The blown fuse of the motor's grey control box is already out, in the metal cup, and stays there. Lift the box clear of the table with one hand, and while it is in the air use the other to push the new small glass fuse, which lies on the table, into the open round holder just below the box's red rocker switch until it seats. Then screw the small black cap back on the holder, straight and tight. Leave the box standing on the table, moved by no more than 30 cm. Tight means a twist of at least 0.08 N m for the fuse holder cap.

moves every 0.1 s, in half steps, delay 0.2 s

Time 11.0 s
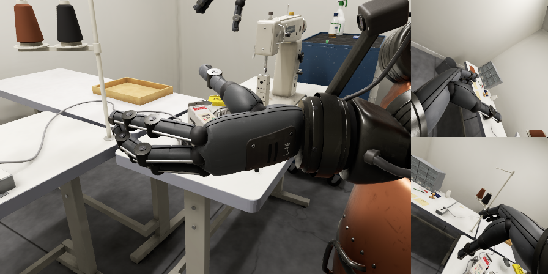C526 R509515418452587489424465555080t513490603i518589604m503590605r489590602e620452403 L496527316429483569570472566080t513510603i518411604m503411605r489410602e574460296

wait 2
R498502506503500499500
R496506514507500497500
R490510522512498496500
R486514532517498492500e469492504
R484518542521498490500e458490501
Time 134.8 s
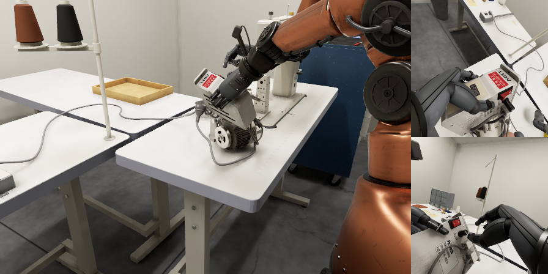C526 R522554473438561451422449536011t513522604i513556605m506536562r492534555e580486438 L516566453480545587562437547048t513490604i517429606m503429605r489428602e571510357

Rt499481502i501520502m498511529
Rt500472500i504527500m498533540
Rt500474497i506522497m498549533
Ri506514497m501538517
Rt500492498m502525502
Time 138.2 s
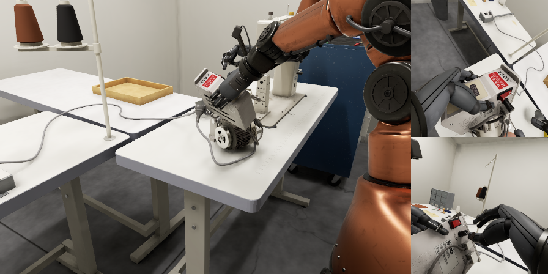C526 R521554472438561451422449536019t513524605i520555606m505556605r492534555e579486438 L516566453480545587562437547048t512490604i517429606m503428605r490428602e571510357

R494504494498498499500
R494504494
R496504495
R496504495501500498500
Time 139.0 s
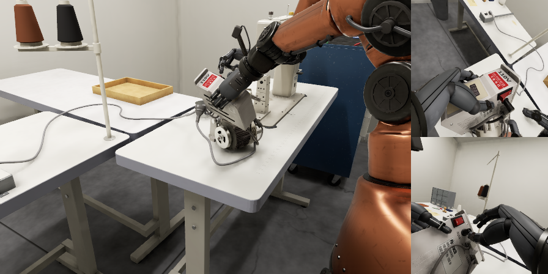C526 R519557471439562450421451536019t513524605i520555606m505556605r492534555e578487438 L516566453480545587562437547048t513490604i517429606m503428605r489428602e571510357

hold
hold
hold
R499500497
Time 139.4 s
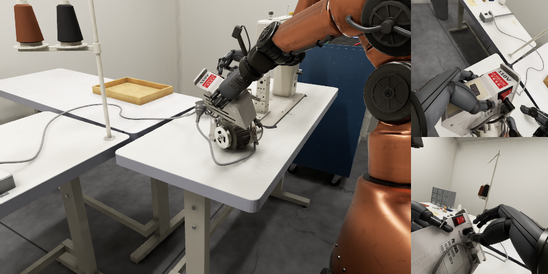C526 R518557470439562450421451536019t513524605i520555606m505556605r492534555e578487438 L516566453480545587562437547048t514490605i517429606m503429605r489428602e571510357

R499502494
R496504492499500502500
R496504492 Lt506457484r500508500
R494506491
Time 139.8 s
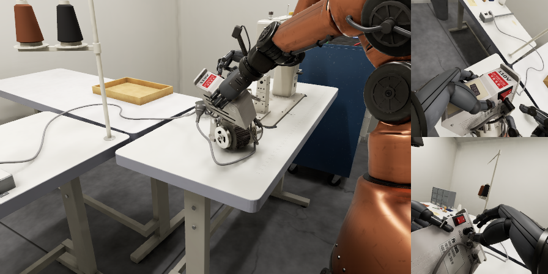C526 R518558470439562450421451536019t513524605i520555606m505556605r492534555e578487438 L516566453480545587562437547048t514490605i517429606m503429605r489428602e571510357

R494506491500502500500
R494506494499502502500
R498502496
R499500497
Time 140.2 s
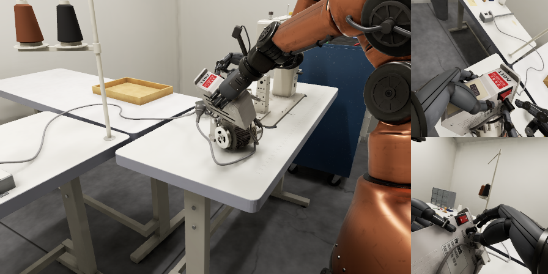C526 R516560468438561450421450537019t513524605i520555606m505556605r492534555e577488439 L516566453480545587562437547048t513490604i517429606m503428605r489428602e571510357

hold
hold
hold
Rt500505500i500494500m500495500
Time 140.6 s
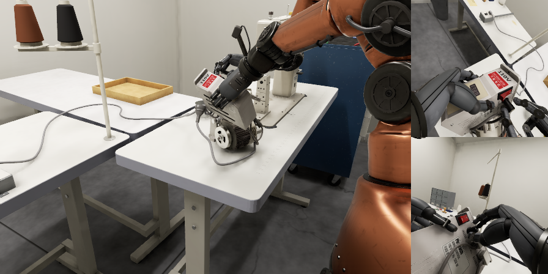C526 R516560468438560450422450537019t513524605i520555606m505556605r492534555e577488439 L516566453480545587562437547048t513490604i517429606m503428605r489428602e571510357

hold
Rt500505500i500494500m500495500
Rt500500499i500494500m500495500
Rt500499500i500494500m500495500
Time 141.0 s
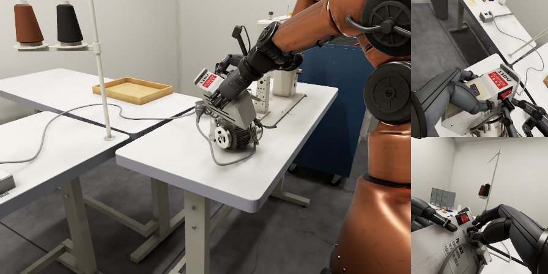C526 R516560468438560450422450537011t513527605i520550606m505551605r492534555e577488439 L516566453480545587562437547048t513490604i517429606m503429605r489428602e571510357

Ri500493500m500495500
Ri500498499m500495500 Lt505457484
Rt500502500i500498499
Rt501508498i499496499m500499499
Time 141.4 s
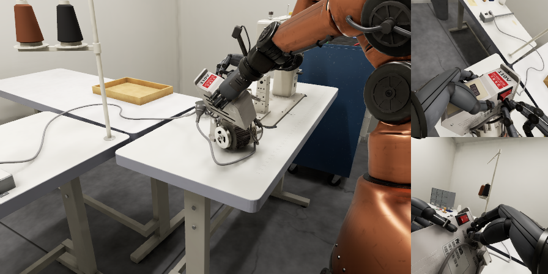C526 R516560468438560450422450537008t513525605i520545606m505546606r492534555e577488439 L516566453480545587562437547048t512490604i517429606m503428605r489428602e571510357

Rt501512496i499494498m500498497r500500498
Rt501511497m500498498
Rt500510497i498494498m500496498r500500497
Ri498494498
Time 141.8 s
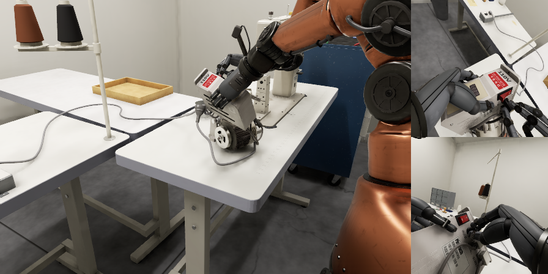C526 R516560468438560450422450537005t513527604i521544606m505546605r492534554e577488439 L516566453480545587562437547048t512490604i517429606m503428605r489428602e571510357

Rr500500498
Rt501510497r500500498
hold
Rr500500498
hold
Rr500500498
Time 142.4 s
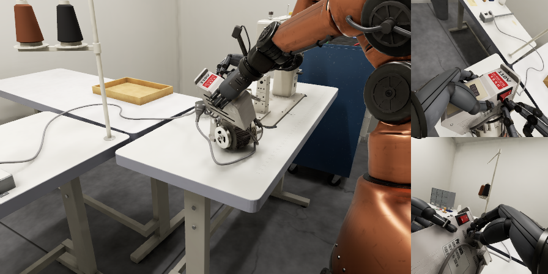C526 R516560468438560450422450537005t513527604i520544606m505545605r492534549e577488439 L516566453480545587562437547048t512490604i517429606m503428605r489428602e571510357

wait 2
Rt500505499i499497499m500498499
R503500499t500499500i500499500m500499500r500500501
Rt500498500i500502500m500502500
R503500499t500496500i500504500m500505500 Lt508457484r501508499
Rt500496500i500505500
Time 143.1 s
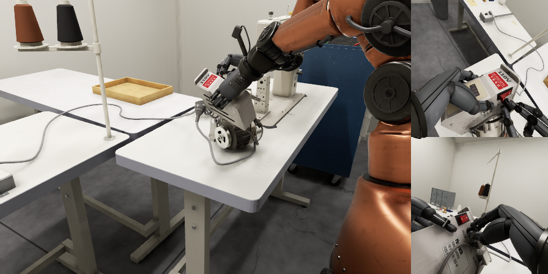C526 R516560468438560450422450537008t513525605i521545607m505546605r492534549e577488439 L516566453480545587562437547048t511490604i517429606m503428605r489428602e571510357

Ri500505500m500504500
Rt500500499i500507499
Rt500503500i501507499
Ri501509499m500502500
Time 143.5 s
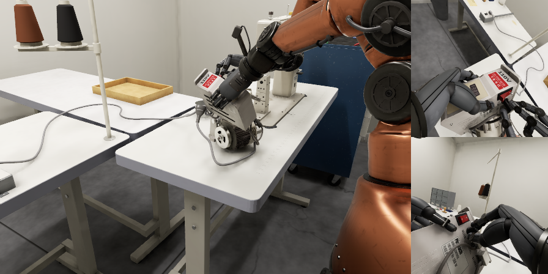C526 R516560468438560450422450537014t513521605i520546607m505551605r492534549e577488439 L516566453480546587562437547048t512490604i517429606m503428605r489428602e571510357

Rt500506500i500493499m500495500r500500506
Rt500506500i499494500m500495500
Rt500506500i499492499
Rt499500500i499496499m500495500
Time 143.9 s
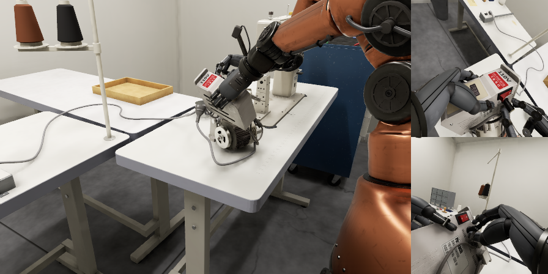C526 R516560468438560450422450537009t513526605i521548606m505548605r492534554e577488439 L516566453480545587562437547048t512490604i517429606m503428605r489428602e571510357

Ri500497499m500495500
Rt500506499i499496499m500499500
Rt501512497i499495498m500499498r500500499
Rt502515496i499495498m499498498r500500497
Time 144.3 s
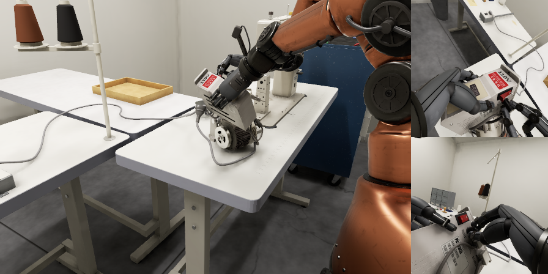C526 R516560468438560450422450537007t512525605i520546606m505545606r492534555e577488439 L516566453480545587562437547048t512490604i517429606m503428605r489428602e571510357

Ri499494498m499497498
Ri498492497m500495497
Rt501512496r500500498
Ri497491497m500495498r500500498
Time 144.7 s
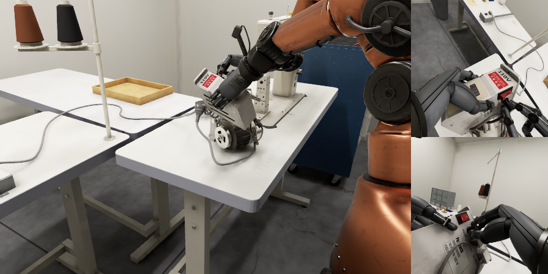C526 R516560468438560450422450537004t513529605i521547606m505545605r492534552e577488439 L516566453480545587562437547048t513490604i517429606m503428605r489428602e571510357

hold
Rr500500498
hold
Rt500513496m500496498r500500498
Rr500501498
hold
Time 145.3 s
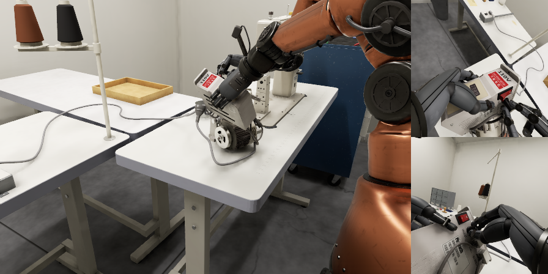C526 R516560468438560450422450537005t513528605i520547606m505545605r492534548e577488439 L516566453480545587562437547048t513490604i517429606m503428605r489428602e571510357

hold
Rt500517494i498490496m499495497r499501499
Rt502525489i497485494m499491495
Rt503529486i496483492m499488493
Rt503529486
Rt503529486m500487493
Rt503530485i494483492
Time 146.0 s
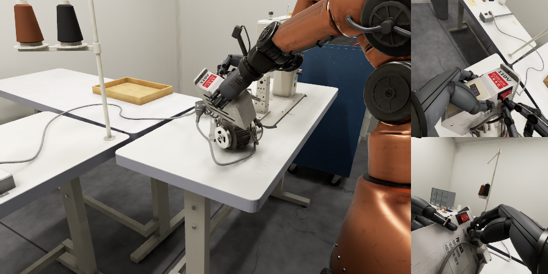C526 R516560468438560450422450537003t513530604i521546606m505545605r491536547e577488439 L516566453480545587562437547048t513490604i517429606m503428605r489428602e571510357

Rt503531484i495482491m500487492r500501500
Rt504532482m501488492
Rt504524485i496488494m500494496
Rt504520488m500497499
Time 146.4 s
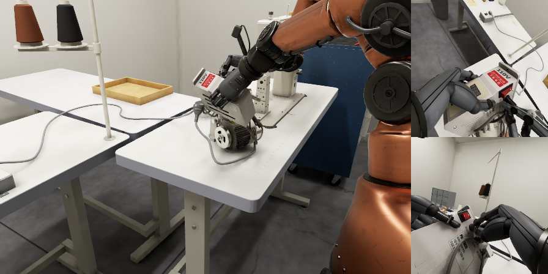C526 R516561468438560450422450537000t512543600i518537602m504534598r491536547e577488439 L516566453479545587561437548048t517490605i517429605m503429605r489430602e571510357

Ri498490495 Lt501457484m502517496r500507500
Rt505520488
Ri497489494m500497499 Lt500457484
hold
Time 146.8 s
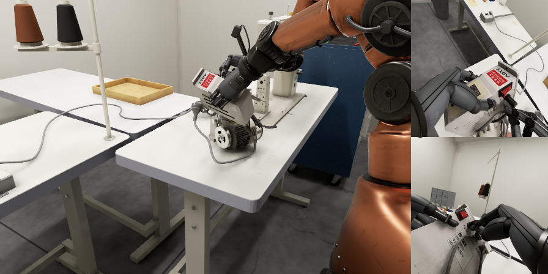C526 R516561468438561450422450537000t511544600i518537603m504533598r491537547e577488439 L515566453479545587561437548048t517490605i517429605m504429605r489430602e571510357

hold
R501498498i497491495 Lt500457484
R504498498
R504496498
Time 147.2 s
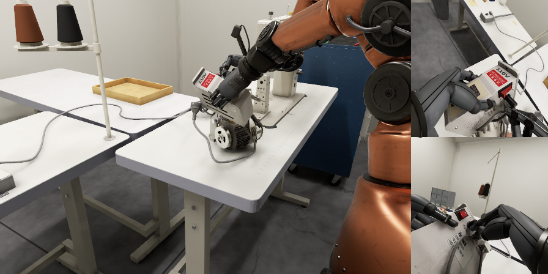C526 R516561468438561450422450537000t512544600i518535602m504533598r491537547e577488439 L515566453479545587561437548048t516490605i517429605m504429605r489430602e571510357

hold
R501498498t504515491i498492496m500498500r500500498 L502494497503500499500t500457484
Rt502508496i500496499m500502503r500501498
Rt501501499i501500500m500505504
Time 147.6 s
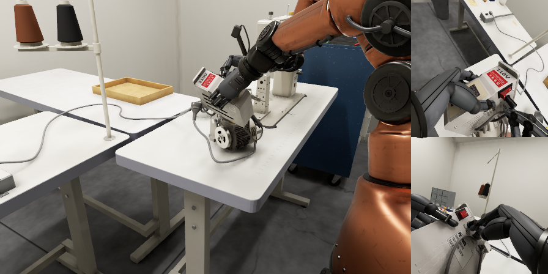C526 R517561468438561450422450537000t512544600i518536603m504533598r491537547e577488440 L515566453479545587561437548048t514490604i517429605m504429605r489429603e571510357

Rt500493502i503503501m500509506r500501498 L504496498501502498500
Rt499493502i501503501m499509506r500499501
Rt499497500i500501500m500508505r500499503 Lr501508499
Rt500501499m499505503r500499504
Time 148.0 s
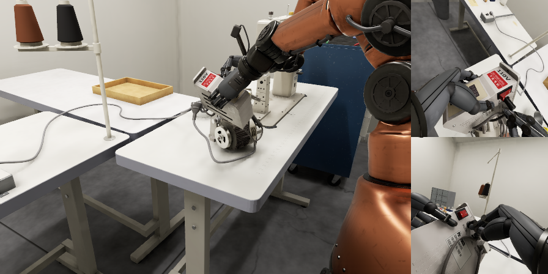C526 R517561468438561450422450537000t513541601i520538604m504533599r491537545e577488440 L515566452479545587561436548048t512490604i517429605m504428605r489428603e571510357

Rt499494503i501508503m499502500
Rt499480506i500528505m499497488r500499502
Rt498463506i497544503m500498474r500499504
Rt498453503i496545501m501501468r501498506
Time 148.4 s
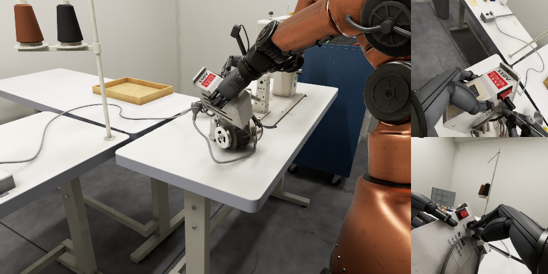C526 R517561468438561450422450537000t512541601i520540605m504533597r491536549e577488440 L515566452479545587561436548048t512490604i517429605m504428605r490428602e571510357

Rt498459500i496538498m501506474
Rt501477497i496528497
Rt503486497i496530495m500503496
Rt503490497i496534493m500501499
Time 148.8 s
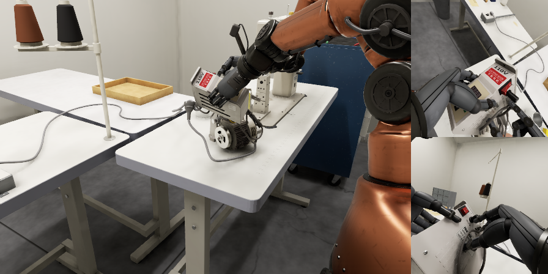C526 R517562467438561450421450536040t511496605i518561609m505536564r492534555e577488440 L515565453478545587560436548049t517490604i517428605m504429605r490430602e571510357

Rt503491497i495538490 Lt496458484i500531493r500507499
Ri494541488
Ri493544484 L509500494
Ri492546480 Lt499457484i500529494m500517496
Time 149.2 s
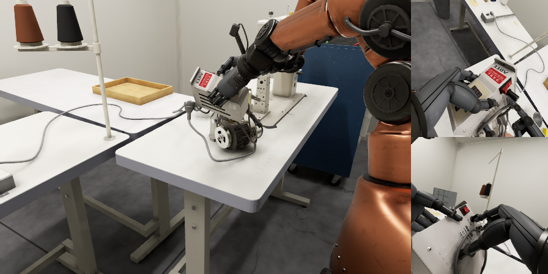C526 R517562467439561449421450536050t513488603i517567608m505536563r492534555e577489440 L515565453478545587560436548049t519490604i517428605m504429605r490431602e571511357

Ri500505499
hold
Ri501504499
Ri501509499
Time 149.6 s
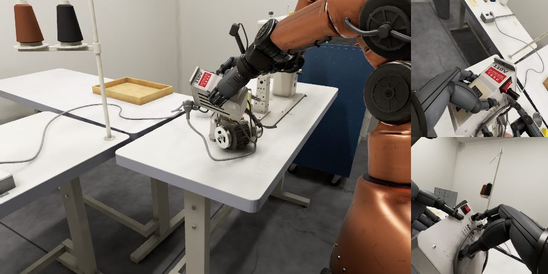C526 R517562467439561450421450535051t514486602i517563609m505537563r492534555e577489440 L515565453479545587560436548048t519489604i517427605m504429605r489432602e571510357

hold
Ri500512499
hold
hold
Ri500512499
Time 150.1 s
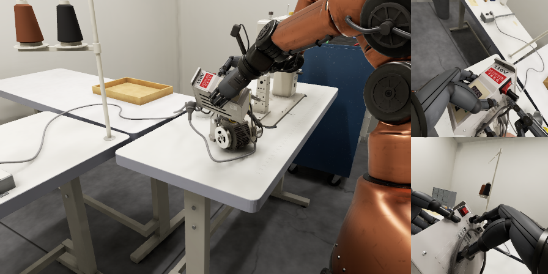C526 R517561468438561450421450536050t514485601i518559609m505537563r492534555e577489440 L515565453479545587561436548048t518489604i517427605m504429605r489431602e571510357

Ri500511500
hold
Ri500510500
hold
Ri500510500 Lt501457484m500517496
Ri501510500
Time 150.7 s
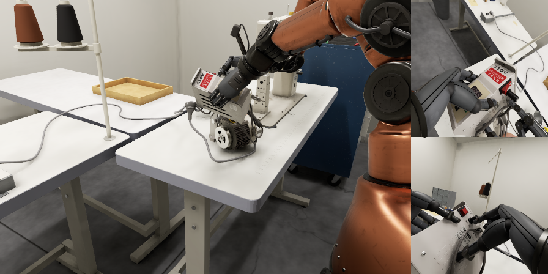C526 R517561468438561450421450536049t514485601i518557608m505537563r492534555e577488440 L515566453479545587561436548048t518489604i517427605m504429605r489431602e571510357

R502494501i501509500
R504496501
R506496499i500509500
R507498500
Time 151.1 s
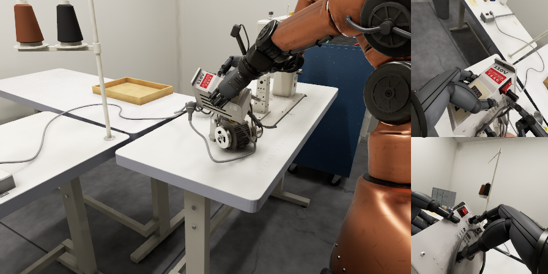C526 R517562468438561450421450537050t514485601i518558608m505537563r492534555e577488440 L515566453479545587561436548048t518489604i517427605m503429605r489431602e571510357

R508498498
R510500499i501507500
R508498498i501507499
hold
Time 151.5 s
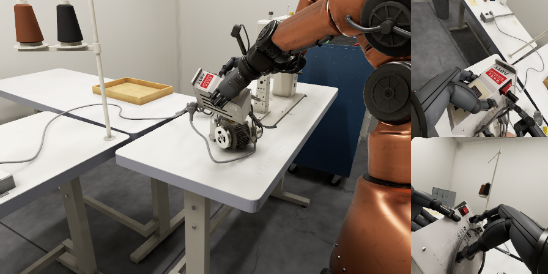C526 R519562468438561450422450537051t514485601i518560608m505537563r492534555e577489440 L515566453479545587561436547048t517489604i517427605m503429605r489431602e571510357

R503496499
R503496499i501507499
Lt504457483
hold
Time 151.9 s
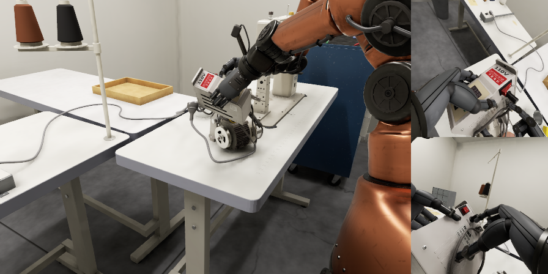C526 R519563468438561450422450537052t514485601i518562606m505537563r492534555e577489440 L516566453479545587561436547048t517489604i517428605m503429605r489431602e571510357

Ri500505499
Ri501505499
Ri501506498
R501498498
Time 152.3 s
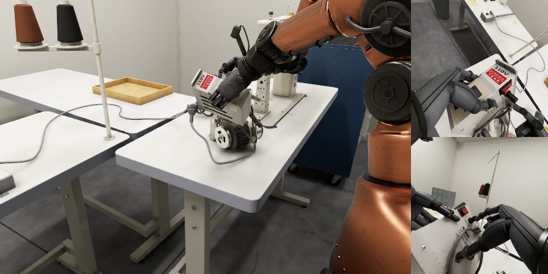C526 R519562468438560450422450537053t514485601i519565605m505537563r492534555e577489440 L515566452479546587561437548048t517489604i517427605m503429605r489431602e571510357

R504496501i500506498
R508496503
R508494505
R508494505 Lt506457483r500507500
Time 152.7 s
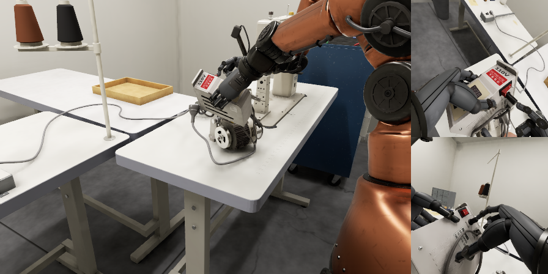C526 R520562468438560450422450537056t514485601i519571603m505537563r492534555e578489440 L516566453479546587561437548049t516489604i517427605m503428605r489430602e571510357

R508494505
R509494504
R509494504
R508492505
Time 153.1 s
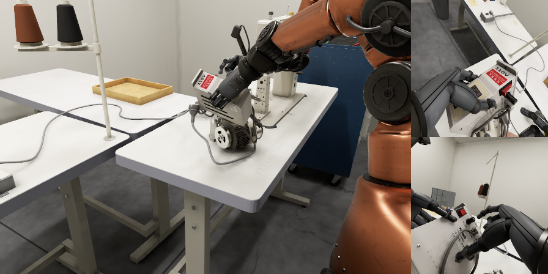C526 R521561470438560450422450537057t514485601i519572602m505537563r492534555e578489440 L516566453479545587561437548048t517489604i517427605m503428605r489430602e571510357

R506490506
R507490504
R507492504
R507492504 Lt506457483
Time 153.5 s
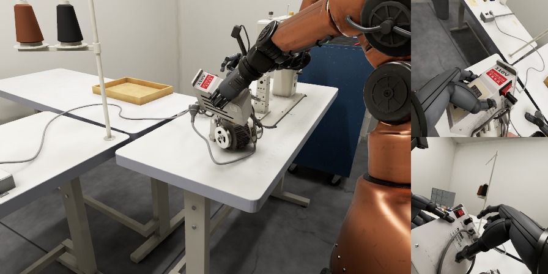C526 R523559471438561450422450537057t514485601i519572602m505537563r492534555e579488440 L516566453479545587561437548048t517489604i517427605m503428605r489430602e571510357

R507492504
R507492504
R505494503
R503496499
